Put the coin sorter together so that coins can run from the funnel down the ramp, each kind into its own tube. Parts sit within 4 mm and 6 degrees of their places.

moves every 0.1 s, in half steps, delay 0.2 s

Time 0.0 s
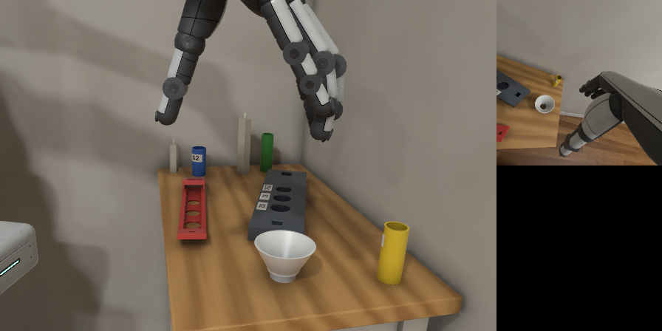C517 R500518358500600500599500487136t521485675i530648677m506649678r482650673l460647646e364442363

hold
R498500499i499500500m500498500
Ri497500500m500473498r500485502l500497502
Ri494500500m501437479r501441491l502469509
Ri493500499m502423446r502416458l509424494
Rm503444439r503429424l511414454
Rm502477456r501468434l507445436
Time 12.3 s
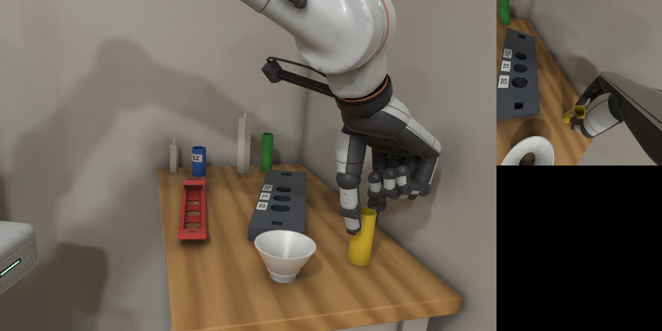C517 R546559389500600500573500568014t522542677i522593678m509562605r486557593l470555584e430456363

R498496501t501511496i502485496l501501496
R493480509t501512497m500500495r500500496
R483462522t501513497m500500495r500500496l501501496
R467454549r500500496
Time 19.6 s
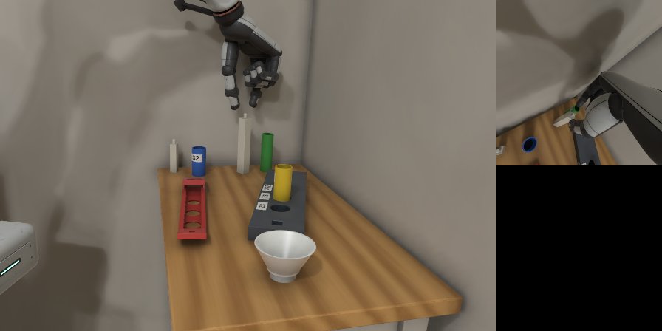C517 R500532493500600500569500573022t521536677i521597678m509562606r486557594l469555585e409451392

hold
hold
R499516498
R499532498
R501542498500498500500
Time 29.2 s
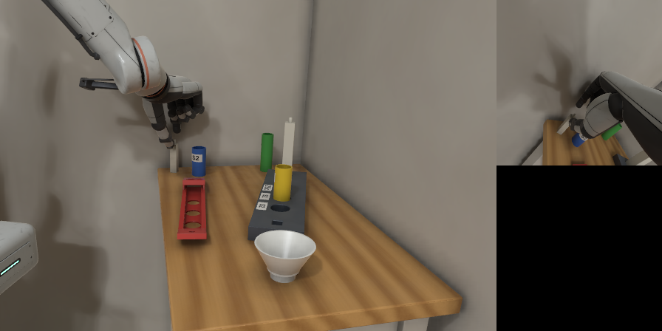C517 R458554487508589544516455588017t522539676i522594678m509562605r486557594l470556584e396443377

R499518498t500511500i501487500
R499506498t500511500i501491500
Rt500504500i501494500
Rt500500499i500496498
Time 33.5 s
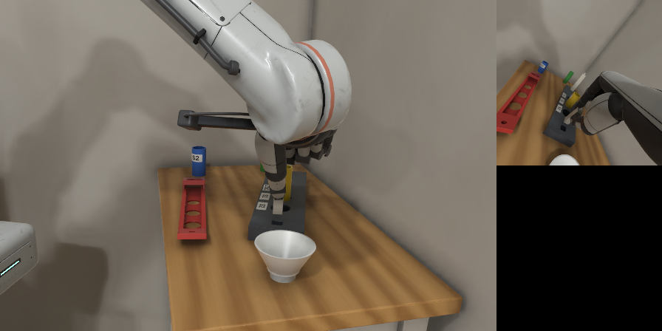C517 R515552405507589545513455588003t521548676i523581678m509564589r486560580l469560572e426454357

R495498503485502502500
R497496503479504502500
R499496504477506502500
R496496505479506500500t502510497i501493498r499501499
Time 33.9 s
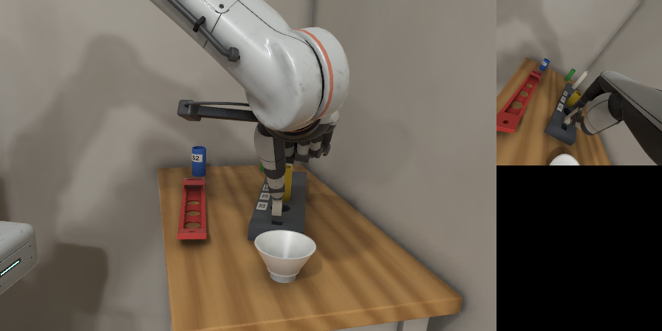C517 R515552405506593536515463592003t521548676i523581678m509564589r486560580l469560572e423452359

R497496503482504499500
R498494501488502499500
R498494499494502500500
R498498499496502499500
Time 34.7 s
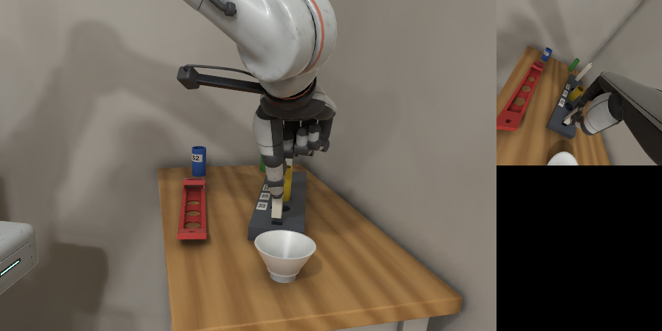C517 R515552406507597522519477596003t522548676i523581678m509564589r485561579l469560572e418449361

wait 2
R498502499500498500500
R500506500500496500500
R500510500
R500510500
R498514499
R496518499
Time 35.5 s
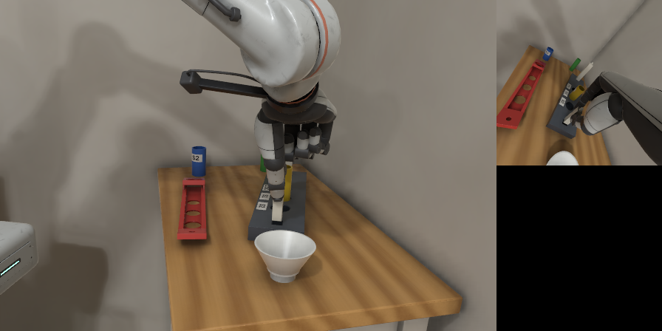C517 R515554406506597522517478596003t522548676i523581678m509564589r485561579l469560572e420450361

R496518499
R499516498
R499512498
R498506499
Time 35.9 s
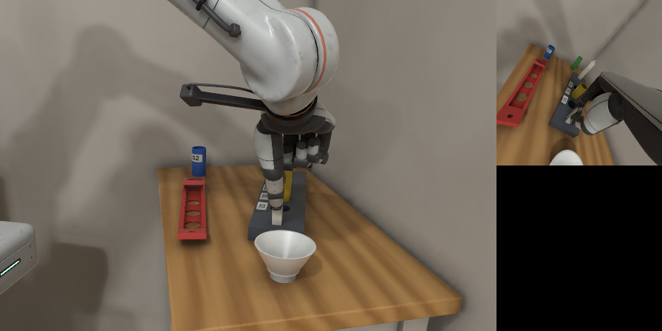C517 R515558406506597522517478596003t522548676i523581678m509564589r485561579l469560572e422451361

hold
R496500499
hold
hold
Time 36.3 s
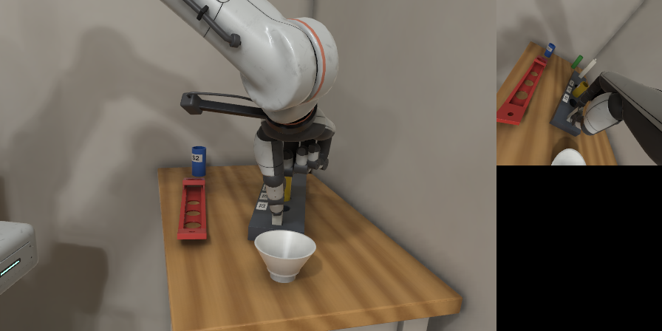C517 R515560406506597522517477596003t522548676i523581678m509564589r485561579l469560572e422451361

R498498499t501507498i501494498
Rt500502499i500498499
Rt500499500i500501500
Rt500499500i500501500
Rt500498500i500502500
Rt500498500i499502500
Rt500494500i499508500m500499502r500499502l500499502
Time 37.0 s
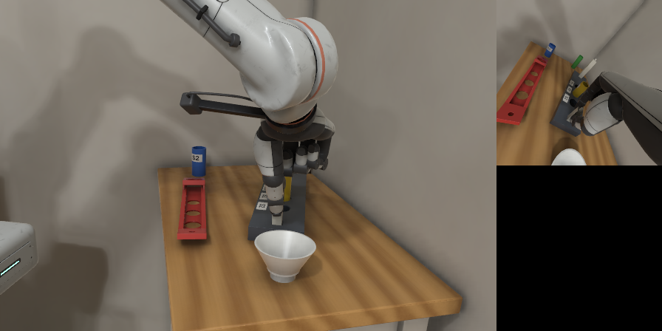C517 R515560406506597522517478596006t522546676i523583678m509564589r485561579l469560572e422451361

Rt500494500i499509500m500500503
Rt500496500m500498510r500497508l501497507
Rm499499506r500498506l502496506
R498490499m499499510l501498507
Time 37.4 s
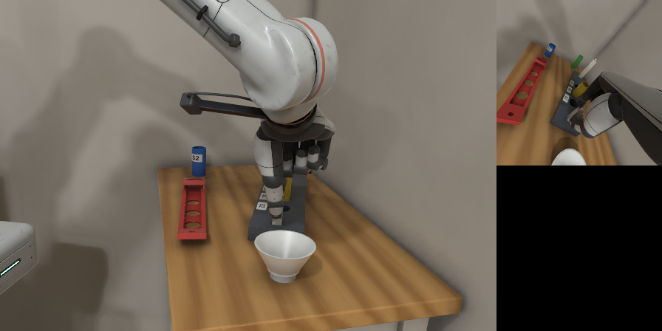C517 R515560406506597522517477596016t521540676i522592678m510563593r485559583l469558575e422451361

R498468499t500500501m499500508r500500503l501499505
R498442501r500500503l500501504
R493418509r500500503l501500503
R485412523498502501500t500496500i500504500m500500502r500500503
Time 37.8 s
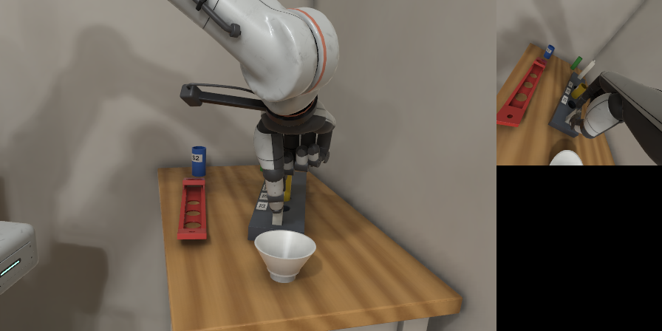C517 R515553406507597522517477596016t521540677i522593678m509562604r486558589l469555583e419450362

R471430550495506503500t500491500i500509500r500500503
R457456577495508503500
R449486592495510503500r500499502
R449504594493510502500
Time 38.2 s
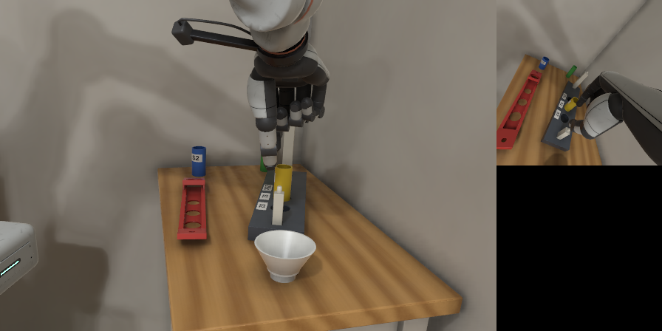C517 R510539416506598519521480596027t521533677i522601678m509562606r486558593l470555584e408445365

R449514594493510502500
R446514595495510503500
R447514593495510503500
R449514594493510502500
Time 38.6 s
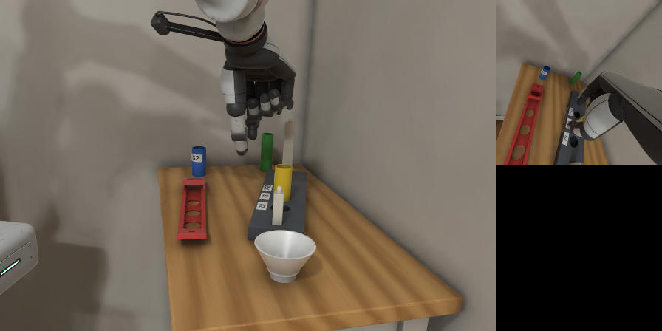C517 R499541437504599513529487595029t521531677i522602678m509562606r486557594l470555584e400443368

R448514595493510502500
R448516595495510503500
R448516595496510501500
R448516595496510501500
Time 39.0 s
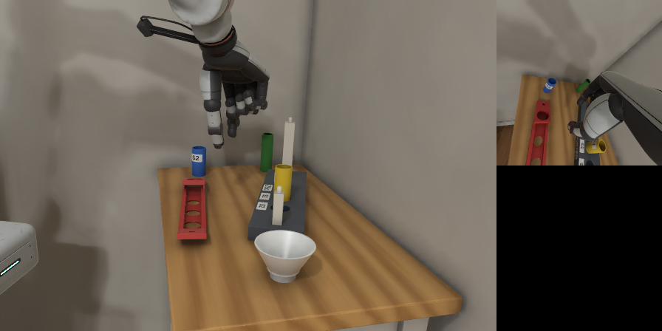C517 R488545457502600507536493593029t521531677i522602678m509562606r486557594l470555584e397443372

R450512590495508503500
R453512584495508503500
R461514572496508501500
R470516554498506499500
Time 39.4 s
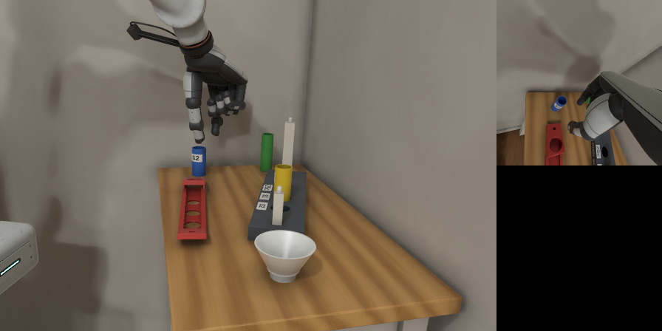C517 R478548477500600501543499590029t521531677i522602678m509562606r486557594l470555584e398444379

R483522531
R493520510502500501500
R498512501
hold
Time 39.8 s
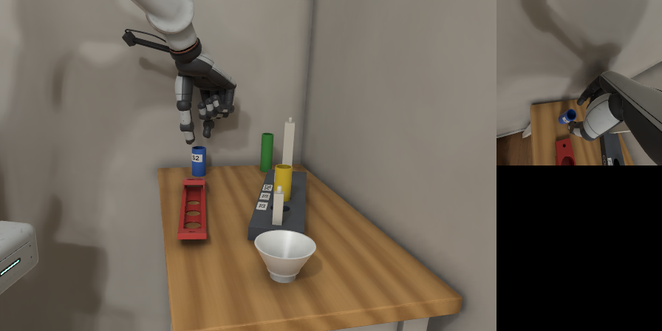C517 R473552485500600499545500589029t521531677i522602678m509562606r486557594l470555584e399445384

R499500498
hold
hold
hold
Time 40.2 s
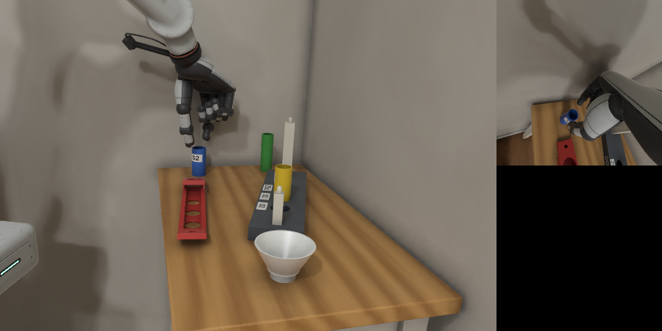C517 R473553485500600500545500589029t521531677i522602678m509562606r486557594l470555584e399445384

hold
R501498498
R501498496
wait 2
R500514500
R500530500
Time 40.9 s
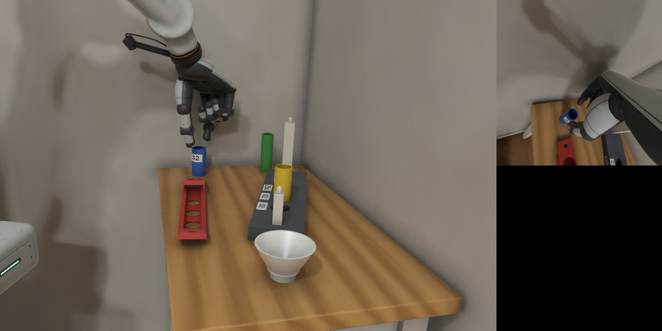C517 R474553485500600500545500589029t521531677i522602678m509562606r486557594l470555584e400445384

R499538498
R499534498t500505500i499497500
R501524498t500507500i499492500
R501514498t500507500i500488500
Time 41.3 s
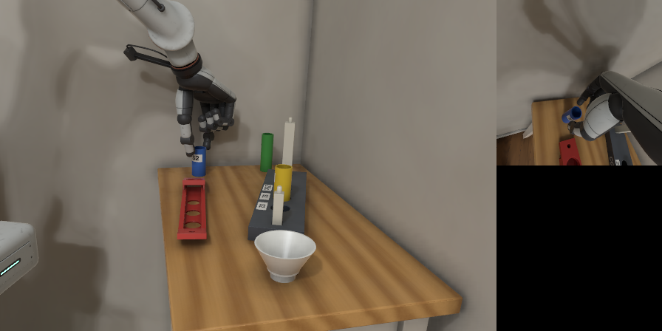C517 R474560485500600500545500589028t521532677i522602678m509562606r486557594l470555584e402446386

R499506498t500505500i500494500
Rt500505500i500494500
Rt500505500
Rt500504498i500493498m500500499r500500499l500500499
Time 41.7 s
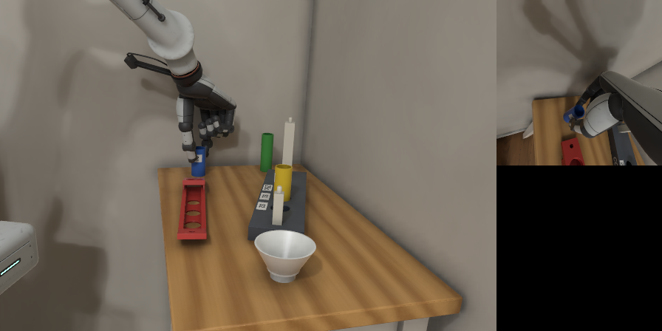C517 R474562485500600500545500589016t521540677i522593678m509562605r486557594l470555584e402447387

Rt501509497i502488496m500500496r500500496l501500497
Rt501511496i502487496m500499495l501501496
R501496498500502500500t502515496i502487496m500500495r500500496l501501496
R505478491500504500500m500500495r500500496l501501496
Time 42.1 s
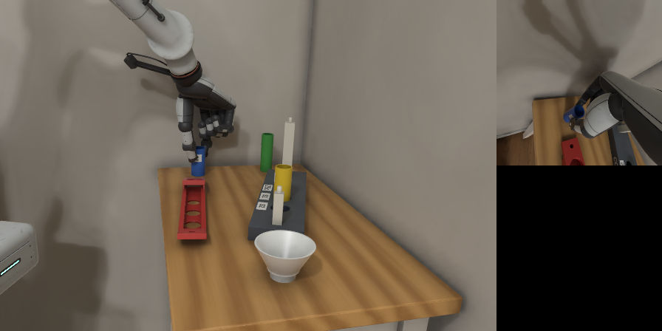C517 R474562485500600500545500589015t521540676i522589678m509562602r486557591l470556582e402447387

R512456480500506500500m500500495r500501496
R526442460500512500500m500500496r500501496l500501497
R539436442500518500500m500500496r500501496l500501497
R549434431500522500500m500500496r500501496l500501497
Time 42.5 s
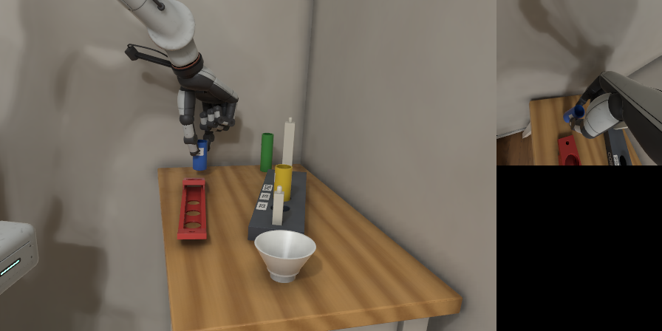C517 R477555481500600500550500587014t521540676i522590678m509562596r486557586l470557578e400445383

R550432427498524499500m500500496r500501496l500501497
R550434427498524499500m500501496l500501497
R550432427498522499500r499502498l500501498
R552432425498522499500
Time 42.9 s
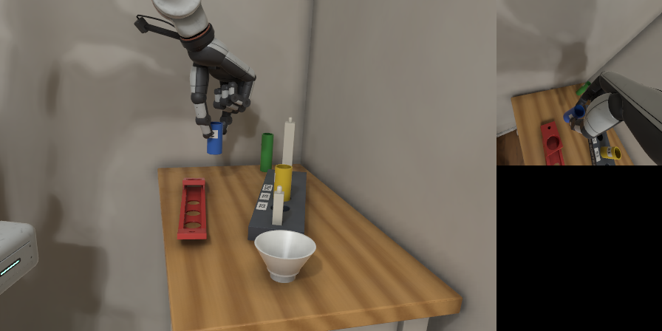C517 R487541466500600501564499577014t521541676i522590677m509562591r486558581l469558574e395442374

R550432427498524499500m500502499r499502499
R550436425498524501500
R553438424496524499500
R556450418496526499500
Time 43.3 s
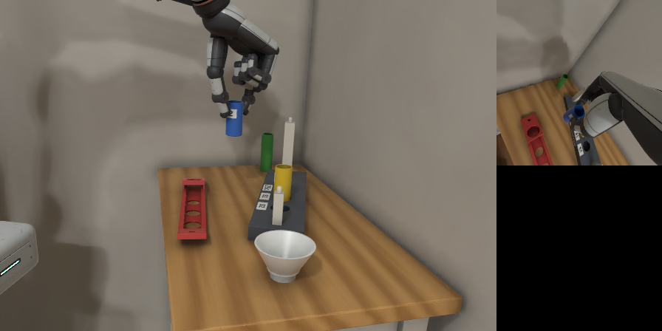C517 R498527450500600501576499564015t521541676i522590677m509564589r485560580l469559573e391441369

R557466416498528499500
R557498416498528499500
R553532422498524499500
R542566439498518499500
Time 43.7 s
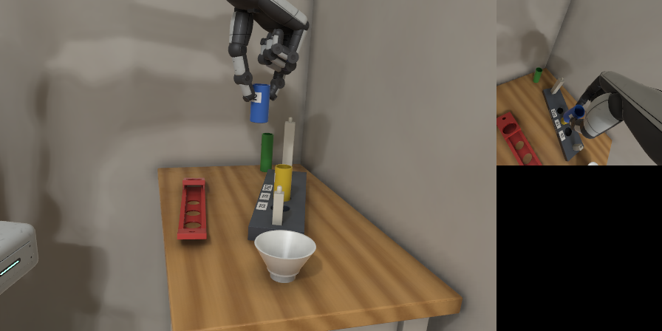C517 R511520433500600501588500548015t521541676i522590677m509564589r485560580l469559573e391441368

R528588458498514499500
R515600475
R506594485499504498500
R500580494
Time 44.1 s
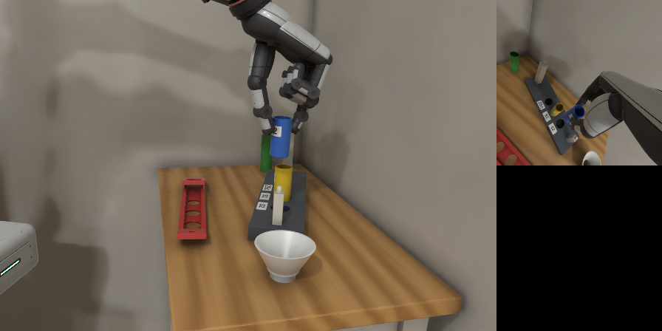C517 R518537423499600501592501538015t521541676i522590677m509564589r485560580l469559573e397442369

R499564498
R498542499
R497526497
R497510497
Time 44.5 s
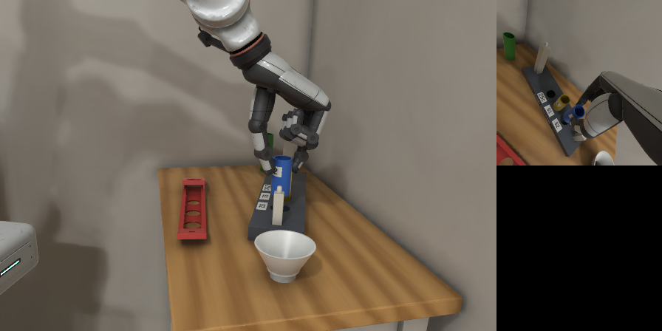C517 R518551422499600500593500538015t521541676i522590677m509564589r485560580l469559573e401443371

R499502498
hold
hold
hold
R499502498
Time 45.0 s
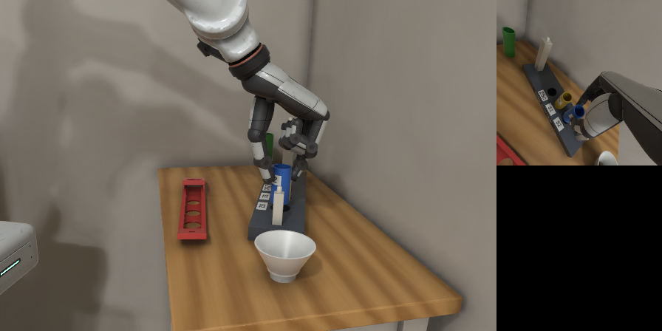C517 R518553422500600500593500538015t521541676i522590677m509564589r485560580l469559573e402444371

R499504498501500498500
R499510498
R499512498
R499516498
R499516498
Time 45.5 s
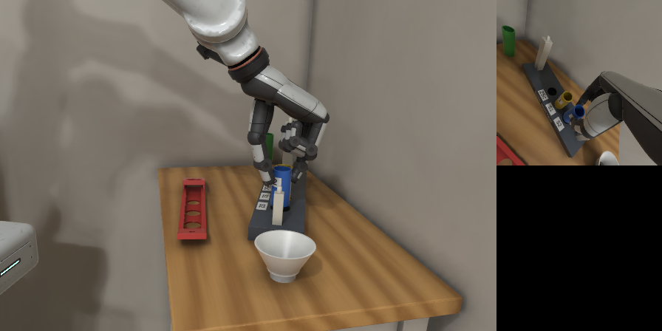C517 R518555422501600500593499538015t521541676i522590677m509564589r485560580l469559573e403444371

R498518499
R498516499
R499512498
R499506498
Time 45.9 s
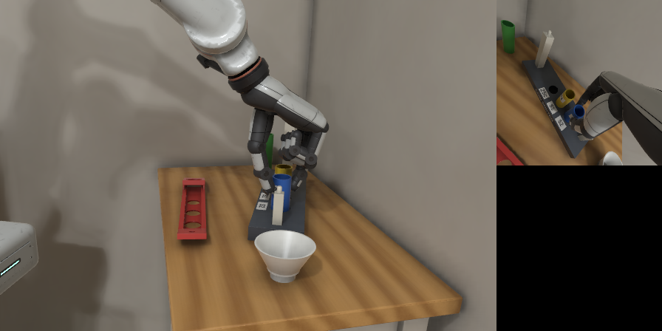C517 R518559422501600500593499538015t521541676i522590677m509564589r485560580l469559573e405445372

hold
hold
Rt501510498i501490498r500501499
R499498498t500503499i500497499
Rt500499500i500501500r500499500
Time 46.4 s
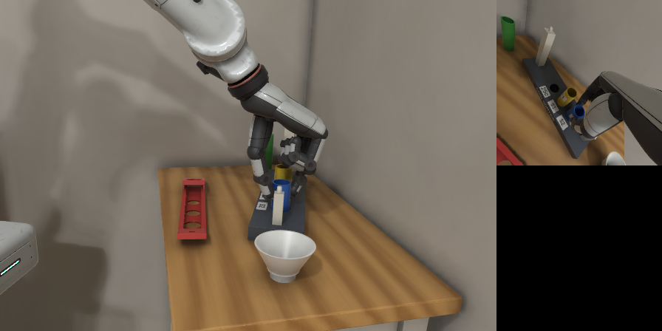C517 R518561422501600500593499538015t521541676i522590678m509564589r485560580l469559573e405445372

Rt500499500i500501500r500499500
R498498499t500498500i500502500
Rt500498500i500502500
Rt500494500i500507500m500499502r500500502l500499502
Rt500494500i500507500m500501505r500497504
Ri500506500m500499508r500498508l501497507
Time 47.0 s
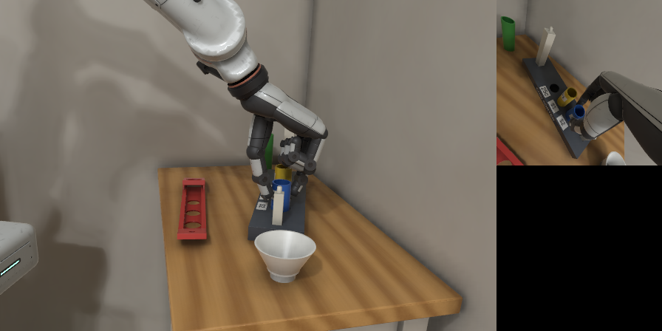C517 R518561422501600500593499538020t521538676i522593678m509564589r486560580l469559573e405445372

R499494498m500500508r500499506l501499505
R499472498m499499508r500500504l501499503
R499444498m500499504r500500503l501498504
R499414502m500500503r500500503l501498504
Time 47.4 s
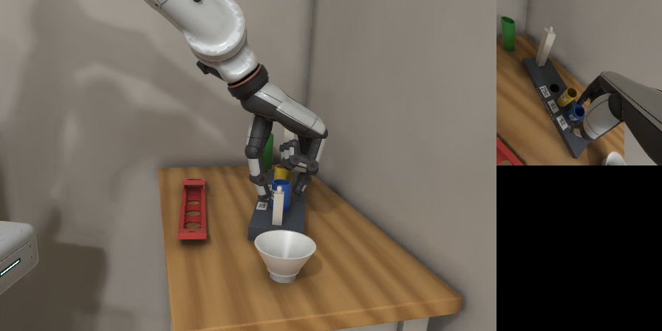C517 R518560422501600500593499538029t521532676i522601678m509564598r486557588l469557579e404444372

R497402510t501501500i500499500m500499505r500500505l501500505
R497410541498494499500t501503500i500497500m500499504r500500503l500501502
R496434574498488501500t500501500i499499500r500500503l500501502
R495460598499486502500t500503500i500496500r500500501l501500500
